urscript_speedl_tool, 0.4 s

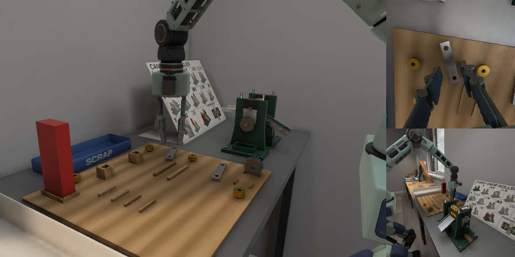R -54 243 752, 1 100 0, 100 -1 -10, 35. Base. Camera 312, 1 28 96, 100 -3 0

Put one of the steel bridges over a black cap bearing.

speedl(in_tool([-0.001, -0.001, 0.020, 0.00, 0.00, 0.00]), a=5)
rq_move(191)
set_base([0.000, 0.000, 0.000])
